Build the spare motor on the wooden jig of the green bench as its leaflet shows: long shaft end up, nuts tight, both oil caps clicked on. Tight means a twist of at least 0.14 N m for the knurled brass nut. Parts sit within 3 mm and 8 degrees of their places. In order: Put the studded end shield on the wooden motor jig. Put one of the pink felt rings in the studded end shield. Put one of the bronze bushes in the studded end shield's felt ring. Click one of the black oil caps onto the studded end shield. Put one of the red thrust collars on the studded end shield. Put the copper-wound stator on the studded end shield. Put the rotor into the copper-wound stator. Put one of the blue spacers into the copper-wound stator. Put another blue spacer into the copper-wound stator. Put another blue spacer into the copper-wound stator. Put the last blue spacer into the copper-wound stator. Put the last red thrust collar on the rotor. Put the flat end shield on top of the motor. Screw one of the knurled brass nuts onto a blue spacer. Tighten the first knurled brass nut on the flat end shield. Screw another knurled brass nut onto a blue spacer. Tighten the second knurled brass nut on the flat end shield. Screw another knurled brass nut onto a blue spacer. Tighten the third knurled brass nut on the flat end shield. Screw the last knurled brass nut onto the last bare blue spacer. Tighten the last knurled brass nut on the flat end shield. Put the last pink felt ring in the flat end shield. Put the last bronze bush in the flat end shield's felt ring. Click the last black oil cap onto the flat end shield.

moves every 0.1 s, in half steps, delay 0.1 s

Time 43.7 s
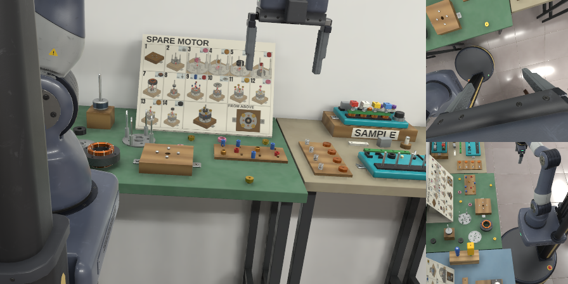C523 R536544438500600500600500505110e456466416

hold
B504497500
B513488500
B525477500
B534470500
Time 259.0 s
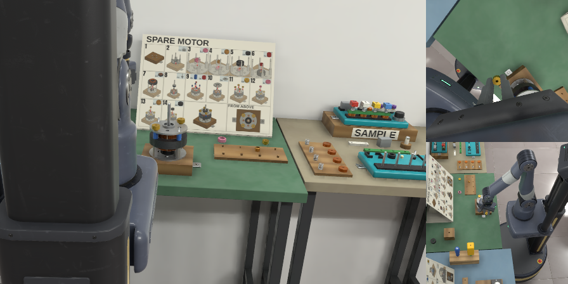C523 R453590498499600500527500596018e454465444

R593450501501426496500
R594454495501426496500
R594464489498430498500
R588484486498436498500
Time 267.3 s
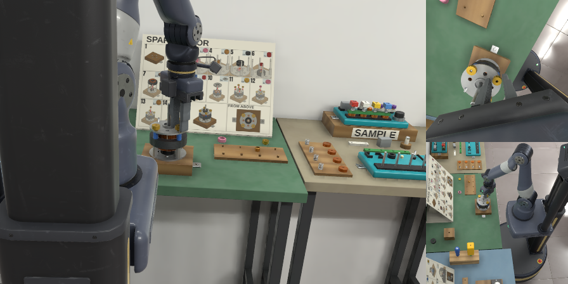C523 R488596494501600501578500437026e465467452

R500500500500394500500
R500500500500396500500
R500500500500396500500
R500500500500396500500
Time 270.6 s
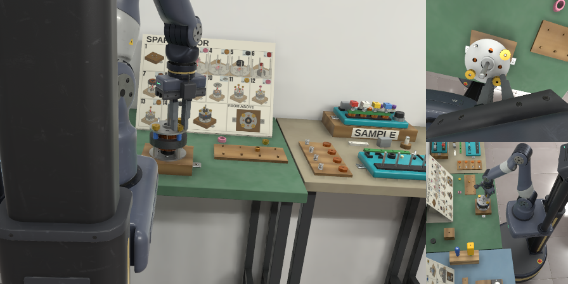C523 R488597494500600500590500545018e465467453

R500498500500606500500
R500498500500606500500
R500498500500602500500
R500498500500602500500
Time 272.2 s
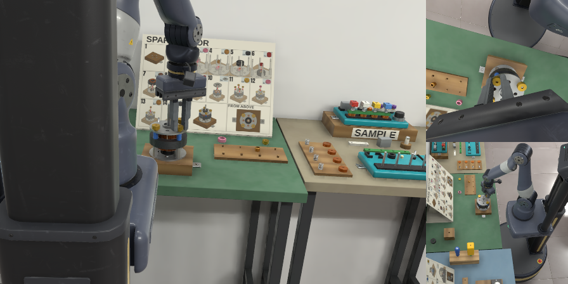C523 R488597494500600501407500464018e465467453

R500498500500604500500
R500498500500598500500
R500498500500560500500
R500498500500522500500
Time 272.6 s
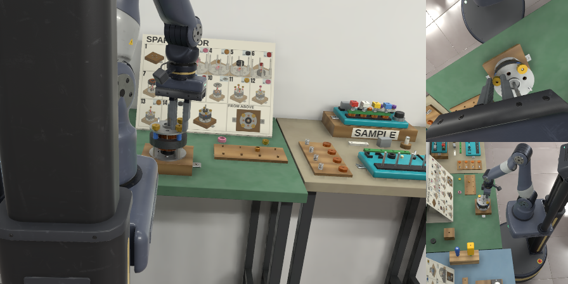C523 R488597494500600501404500528018e465467453

hold
hold
R500498500500500500510
R500498500500500500508
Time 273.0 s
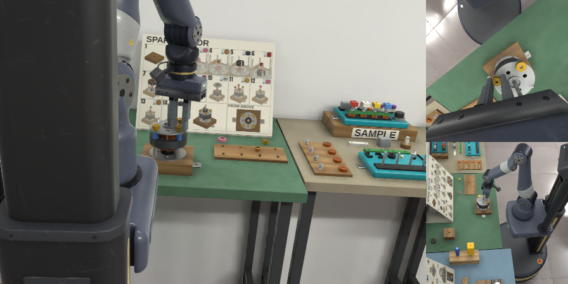C523 R488597494500600501405500530023e465467453

hold
hold
R500500500500492500500
R500500500500456500500
R500500500500418500500
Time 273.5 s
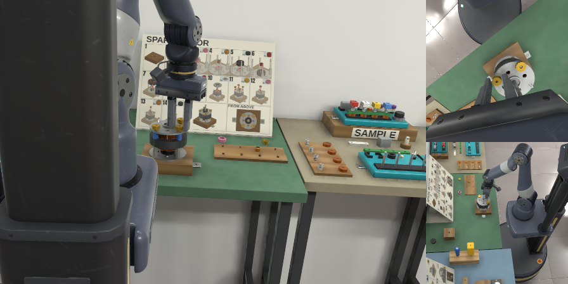C523 R488597494500600501404500528026e465467453

R500500498500400500500
R500500498500396500500
R500500500500394500500
R500500500500394500500
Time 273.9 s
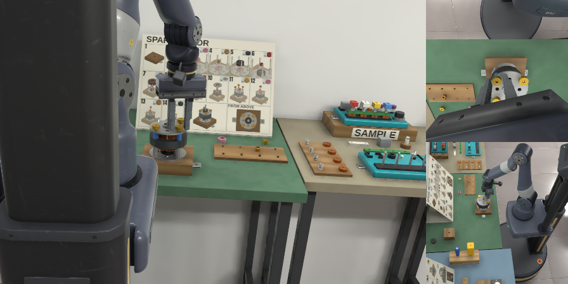C523 R488597494500600501412501452026e465467453

R500500500500396500500
R500498498500396500500
R500498500500396500500
R500500500500394500500
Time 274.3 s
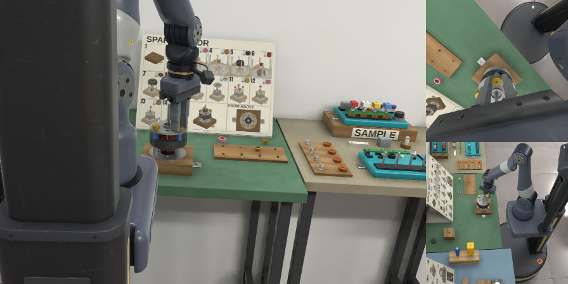C523 R488597494500600501472501404026e465467453

R500500500500396500500
R500500498500396500500
R500500498500396500500
R500500500500396500500
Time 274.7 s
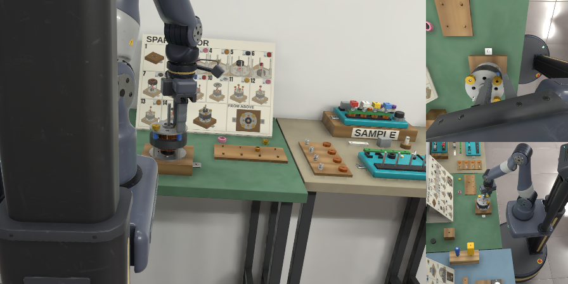C523 R487597494500600501548501412026e465467453

R500498500500396500500
R500498500500396500500
R502500500500396500500
R502500500500394498500
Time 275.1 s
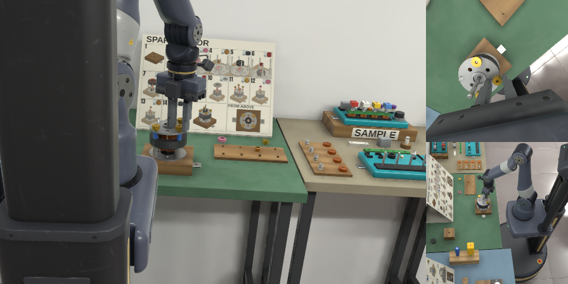C523 R487597494500600501596500472026e465467453

R500500500500396498500
R498500498500396500500
R500500498500396500500
R500498500500396500500
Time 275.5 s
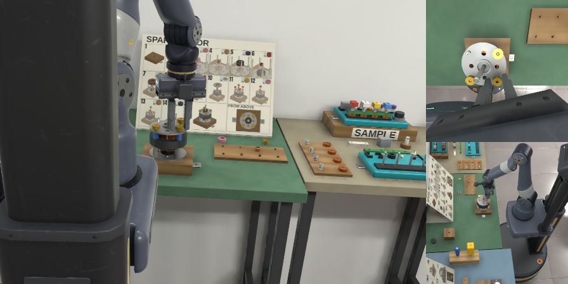C523 R487597494500600501588499548026e465467453

R500498500500396500500
R500500500500396500500
R502500500500396500500
R502500500500396500500
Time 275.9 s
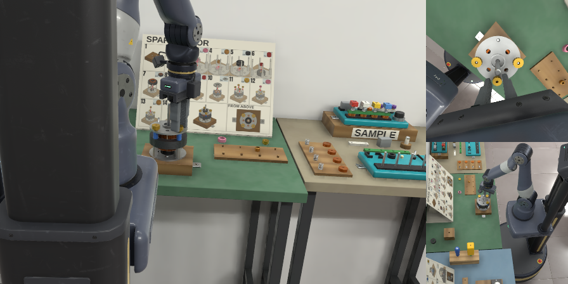C523 R487597494500600500528500596026e465467453

R500500498500396500500
R500500498500404500500
R500498500500440498500
R500498500500478500500
